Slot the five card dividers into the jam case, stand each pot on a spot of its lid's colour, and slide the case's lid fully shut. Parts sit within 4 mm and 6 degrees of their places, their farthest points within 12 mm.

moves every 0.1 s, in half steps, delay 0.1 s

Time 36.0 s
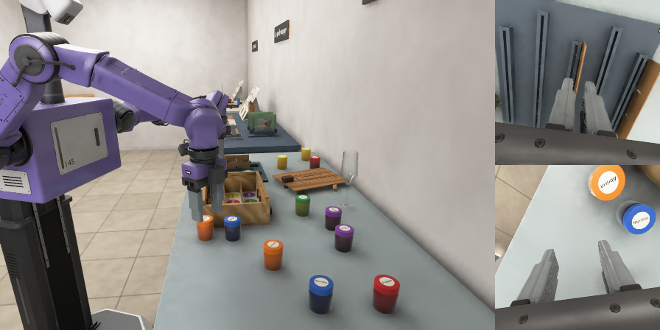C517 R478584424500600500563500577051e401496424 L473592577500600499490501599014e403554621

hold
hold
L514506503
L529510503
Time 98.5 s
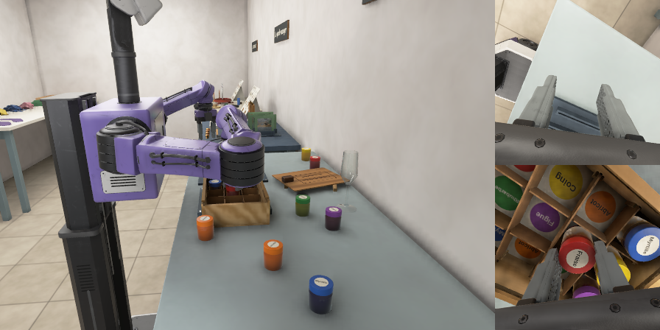C517 R490597498500600500423500563043e499550415 L454584627501600500591499541051e376561619

hold
hold
R500500500500500500503
hold
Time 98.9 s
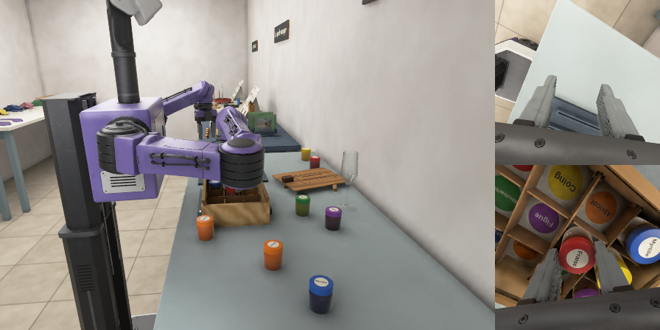C517 R489597498500600500423500563046e499550415 L454584627501600500591499541051e376561619

R500494500
R500464500
R500434500e501452502
R501426502e500446506
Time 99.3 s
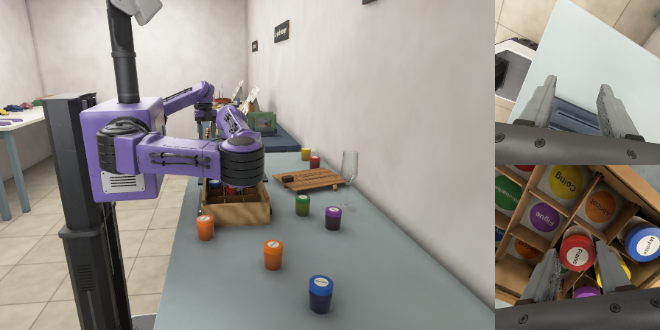C517 R490593498500600500423500563046e499546415 L454584627501600500591499541051e376561619

R502438510500504500505e502456510
R509464533500514500500e507470534
R518482560500526500500e513478557
R527492588500538500500e515478585
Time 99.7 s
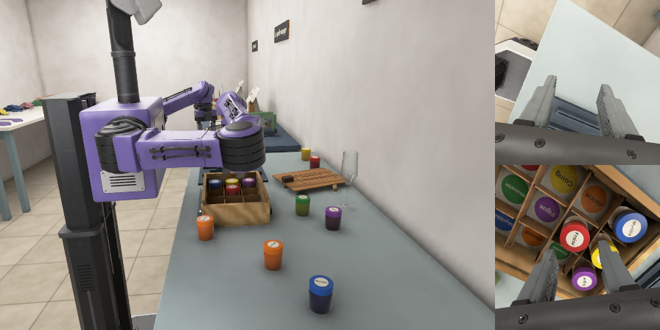C517 R491586502500600500426500568051e500540419 L454584627501600500591499541051e376561619

R533498607500544500500e513478605
R536500619500550500500e507478614
R536500626500552500500e501484618
R538500625501552497500e493484620
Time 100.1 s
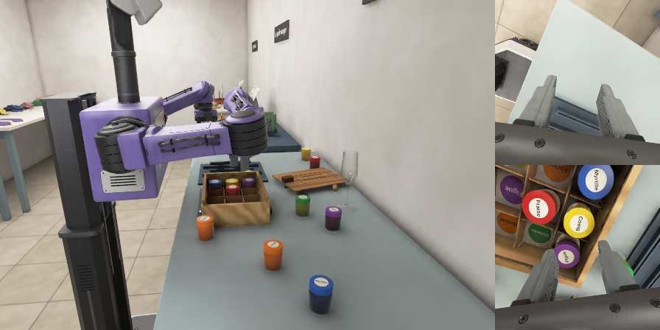C517 R495585517499600499443500582051e501538431 L454584627501600500591499541051e376561619

R537500621501550497500e486488618
R531506602501544497500
R524512581502534499500
R514526550502522499500
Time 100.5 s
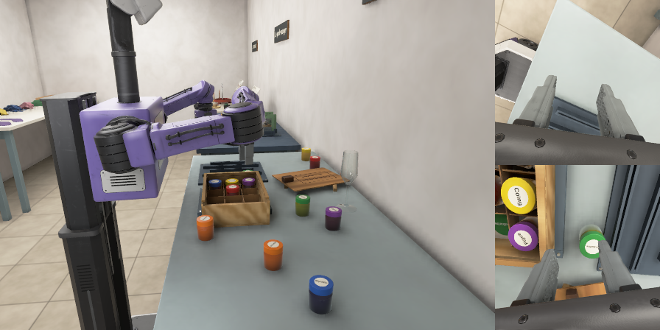C517 R500586535500600499466501594051e499535450 L454585627501600500591499541051e376561619

R508536525
R504532509
hold
hold
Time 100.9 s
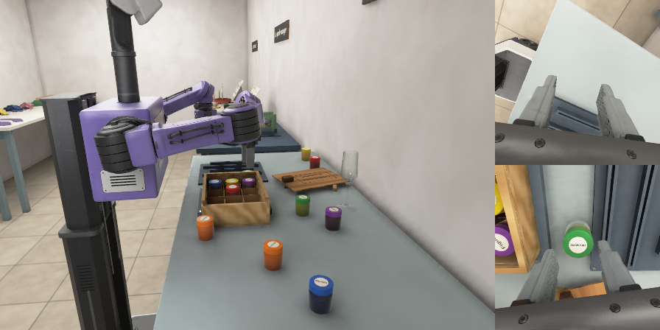C517 R502590540500600499473500596051e498537456 L454584627501600500591499541051e376561619

hold
hold
hold
R499512498502500499500e503514497
R500522500e503520497
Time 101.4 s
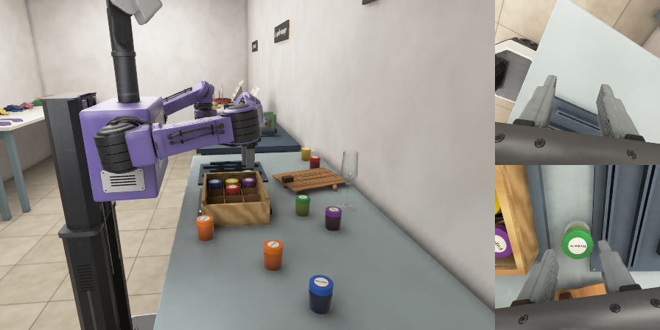C517 R502591540500600500473500596051e498537456 L454584627501600500591499541051e376561619

R500532500e503524497
R500536500e503526501
R500536500
R500532500
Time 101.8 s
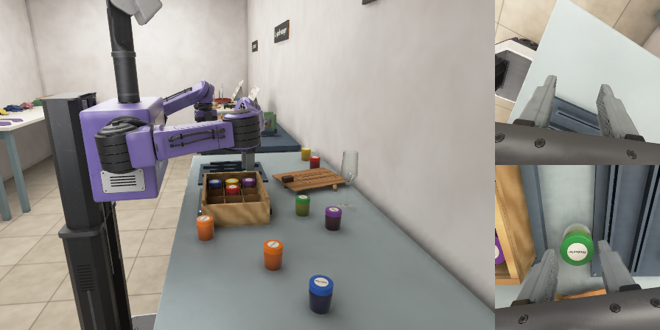C517 R502596540500600500473500596051e498540456 L454584627501600500591499541051e376561619

R499522498
R499512498
hold
R500502500500500500490
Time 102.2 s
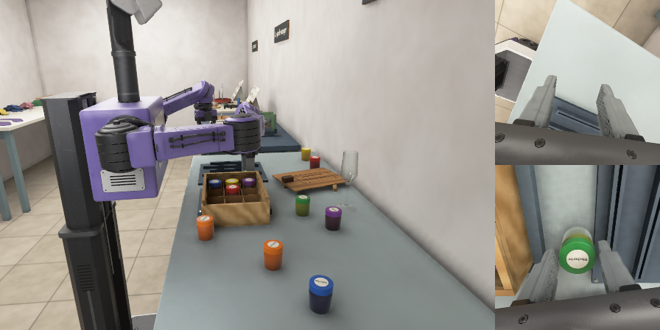C517 R502599540500600500473500596051e499543456 L454584627501600500591499541051e376560619

R500500500
hold
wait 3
R500472500
R502444499e497468499
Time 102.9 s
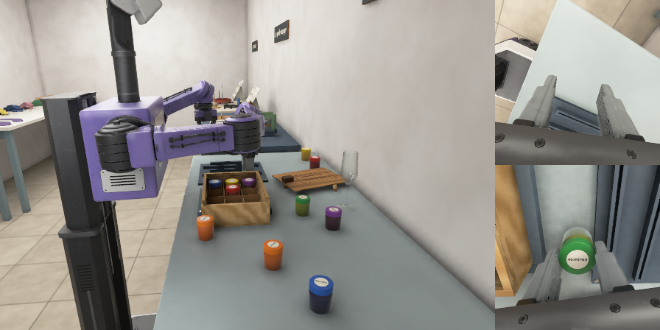C517 R502599540500600500473500596043e499543456 L454584627501600500591499541051e376560619

R501404497e495446498
R500382489500502500500e493434494
R500380463500504500500e497430467
R502398432500508500500e502436436
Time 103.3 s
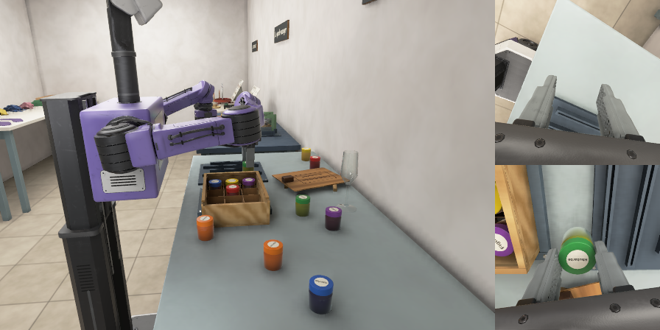C517 R502585539500600500473500596043e498533454 L454584627501600500591499541051e376561619

R504432394500512500500e507454402
R505462368500516500500e507470374
R506484351500518500500e502486357
R505496349498520501500e493494356
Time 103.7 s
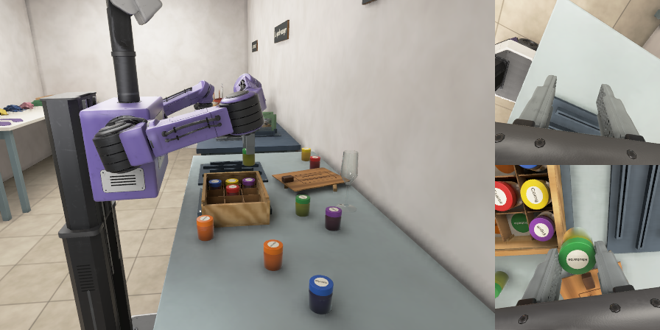C517 R503574523501600501480499598043e499527436 L454585627501600500591499541051e376561619

R504500362498518501500e485500368
R503504384498514501500e481504391
R501508424
R500518457
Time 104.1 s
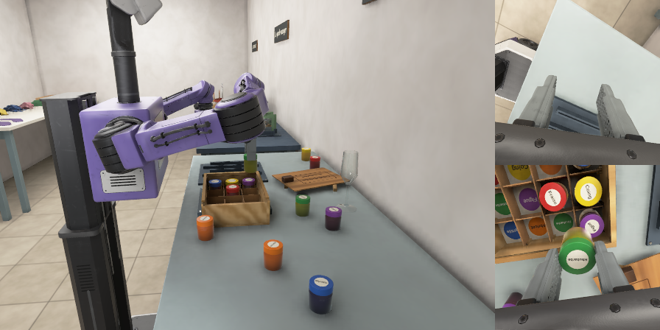C517 R504574503501600501489499599043e497528417 L454584627501600500591499541051e376561619

R500542483
R500564494
R499574498e509546494
R499568498
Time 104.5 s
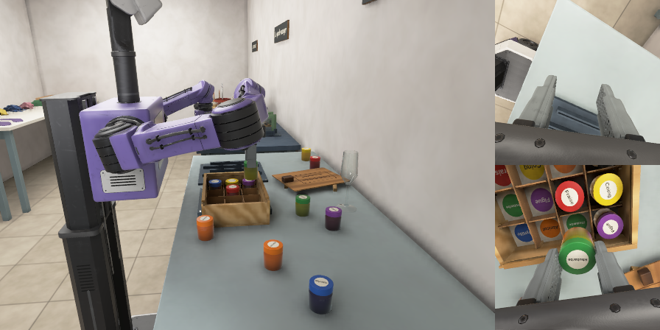C517 R504579499501600500490500599043e497530415 L454584627501600500591499541051e376561619

R499548498
hold
hold
hold
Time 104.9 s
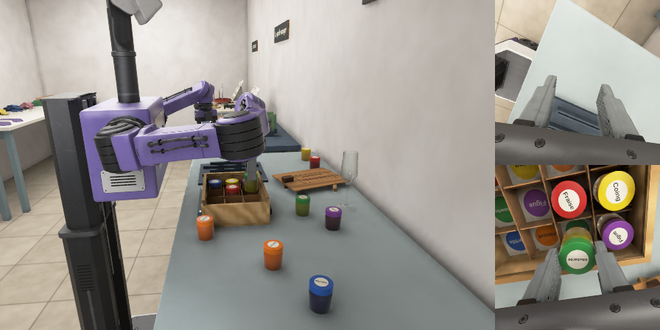C517 R504588499501600500490500599043e498536415 L454584627501600500591499541051e376561619

hold
hold
R500510500501502502500
R498520501499502503500
R498532501
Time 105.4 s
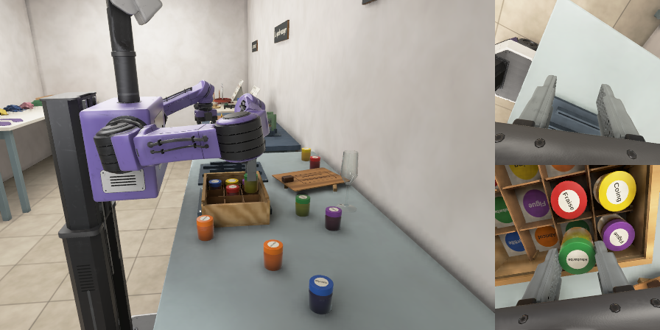C517 R504589499500600500490500600043e498536415 L454584627501600500591499541051e376561619

R498536501
R498534501e503526497
R500530500
R499524498
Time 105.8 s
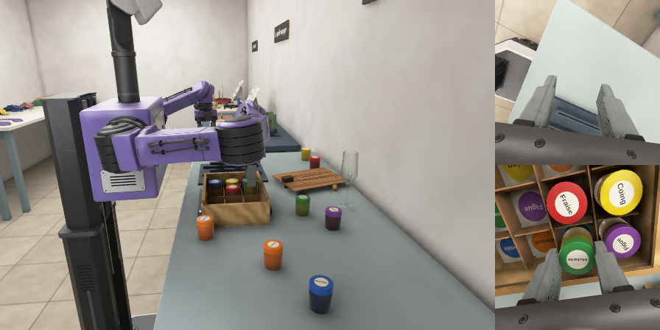C517 R504594499499600500491500600043e499540415 L454584627501600500591499541051e376560619

R499522498
hold
R500508500
hold
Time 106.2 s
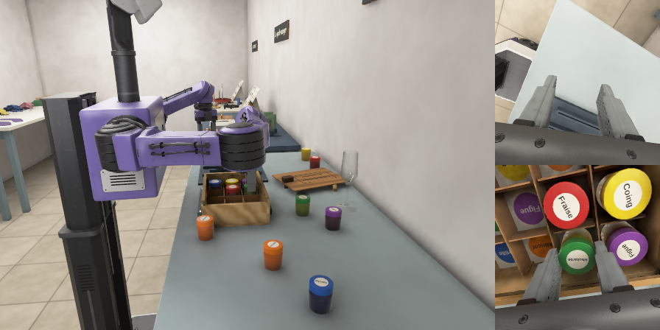C517 R504598499500600500491500600043e499541415 L454584627501600500591499541051e376560619

hold
R500500500500500500503
hold
R500494500
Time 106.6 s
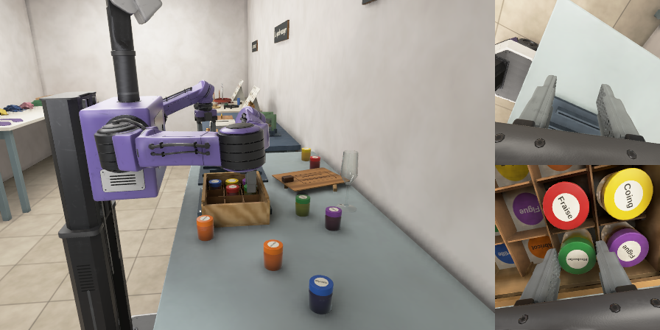C517 R504598499500600500491500600046e499541415 L454584627501600500591499541051e376560619

R500460500
R502422499e495456498
R508388499500498500500e491438499
R516372496500492500505e488432503
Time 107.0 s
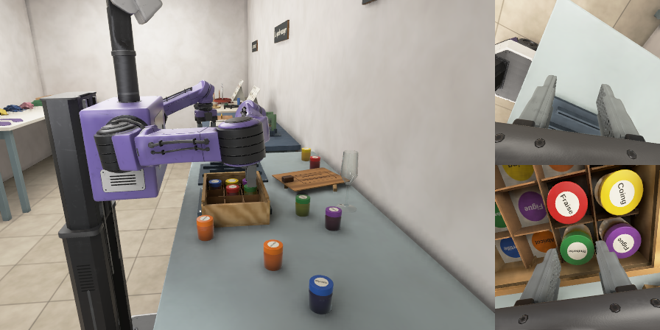C517 R504588499500600500490500600046e498536415 L454584627501600500591499541051e376561619

R535368490500484500500e487436501
R554372484500476500500e488446503
R573382477500468500500e490456506
R584392474500462500500e494466511
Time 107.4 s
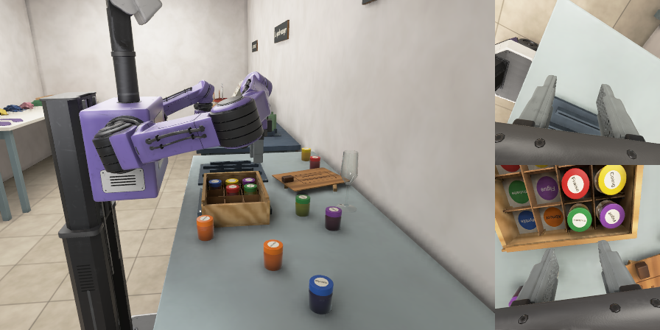C517 R511568497500600500480500598051e496527416 L454584627501600500591499541051e376561619

R596414471500456500500e500484515
R605436470500452500500e504496520
R608464469500452500500e510514524
R607484467499452498500e512522525
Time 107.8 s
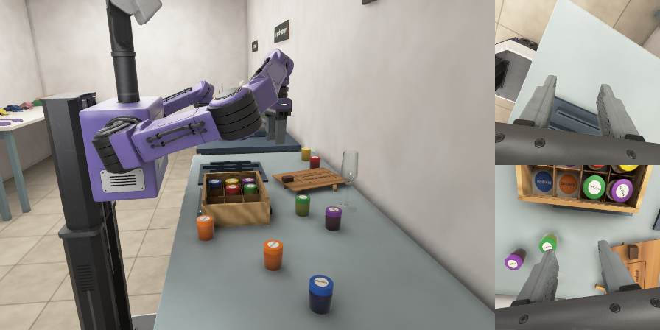C517 R527556493499600500456499590051e497525418 L454584627501600500591499541051e376561619

R594496470499458498500e514528524
R574502476499466498500
R548502485499478498500
hold
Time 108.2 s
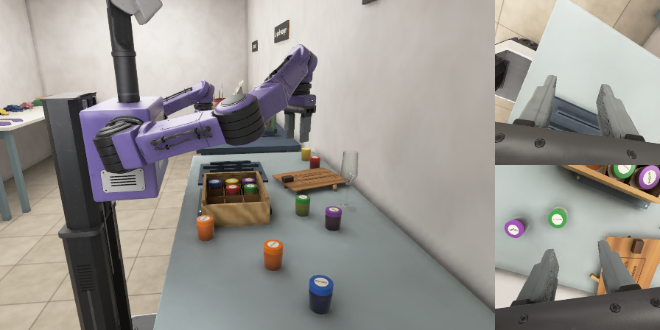C517 R540555489499600500439500579051e498529422 L454584627501600500591499541051e376561619

hold
hold
hold
B500500499
B500500493
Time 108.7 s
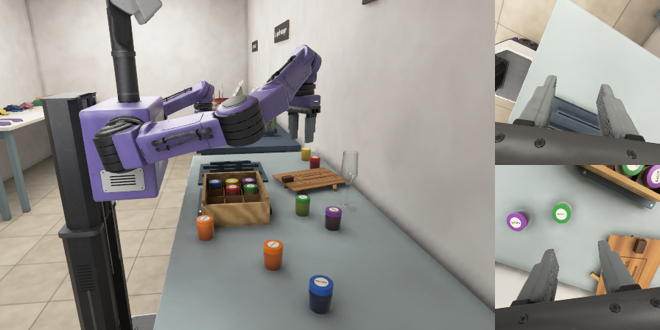C517 R541555489500600500437500578051e499529422 L454584627501600500591499541051e376561619

B500500481
R501500497 L501500497 B500500466
L503498497 B500500453
B500500442
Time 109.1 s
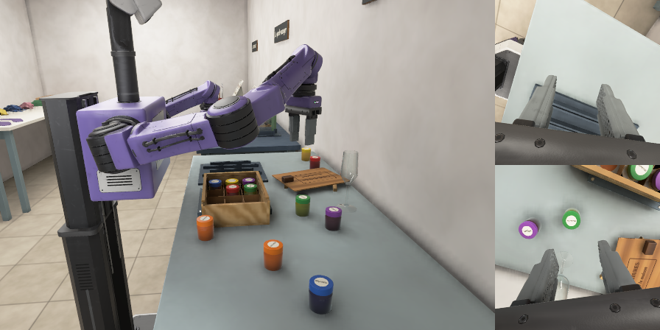C517 R541555479500600500443500582051e495529418 L463585623501600500594499534051e382561620

R500500496 L503498497 B500500434
B500500428
B500500425
B500500424
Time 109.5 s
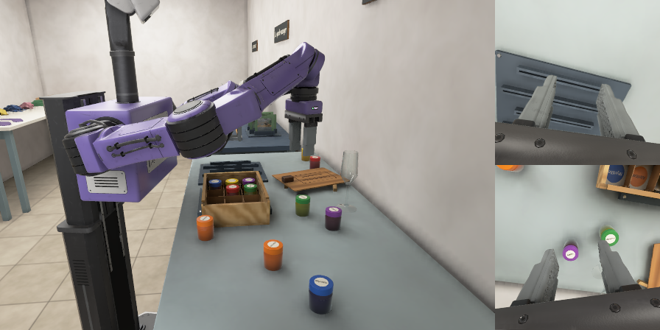C517 R534555448500600500463500593051e474529397 L491584606501600500599499512051e414560621

R499500498 B500500426
B500500431
B500500438
B500500448
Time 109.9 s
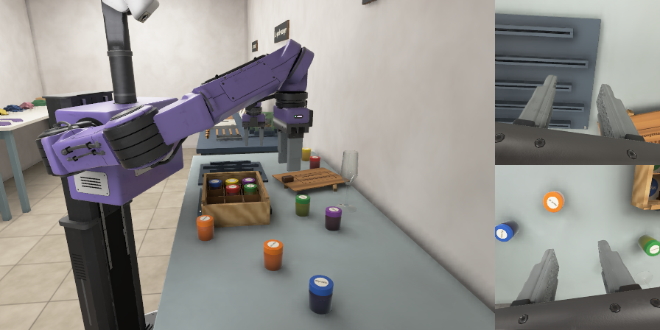C517 R523556424500600500481500598051e457529387 L511584587500600500600500494051e435560618

R499500503 B500500460
L499500503 B500500473
R502500504 B500500487
L498500505
